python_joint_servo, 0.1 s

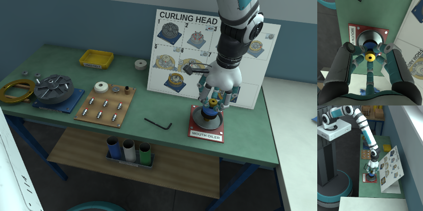R joints 2 51 90 0 39 6, 642 -18 102, -1 0 -100, 99 -14 -1, 34, tips 0 -25 146, 24 -8 147, 15 20 146, -15 20 147, -24 -8 147. Torso joints 835. Base. Camera 231 -208 542, 45 49 -75, 76 -65 3
arm.servo_j([0.031, 0.886, 1.576, -0.003, 0.685, 0.111])
arm.gripper.move(0.034)
arm.move_thumb(0.000, -0.025, 0.146)
arm.move_index(0.024, -0.008, 0.147)
arm.move_middle(0.015, 0.020, 0.146)
arm.move_ring(-0.015, 0.020, 0.147)
arm.move_little(-0.024, -0.008, 0.147)
torso.move(0.835)
base.move(0.000, 0.000, 0.000)

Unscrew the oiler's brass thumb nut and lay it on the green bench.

arm.servo_j([0.031, 0.884, 1.584, -0.006, 0.674, 0.585])
arm.move_thumb(0.000, -0.026, 0.146)
arm.move_middle(0.014, 0.020, 0.146)
arm.move_ring(-0.015, 0.021, 0.147)
